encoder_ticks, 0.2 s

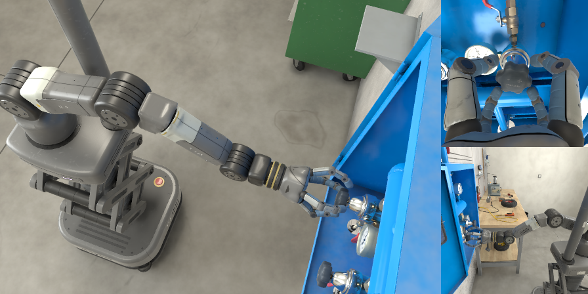R joints -91 64 60 5 -35 -42, 17 735 1089, 3 100 1, -62 1 78, 60, tips 0 -37 123, 37 0 123, 0 37 123, -37 0 123. Torso joints 253. Camera 341 578 1851, -42 -14 -90, -34 94 1
1012,2777,2730,2101,1655,1569,60,0,-37,123,37,0,123,0,37,123,-37,0,123,253

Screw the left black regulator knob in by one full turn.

1013,2778,2729,2100,1656,1569,52,0,-32,123,32,0,123,0,33,123,-33,0,123,253
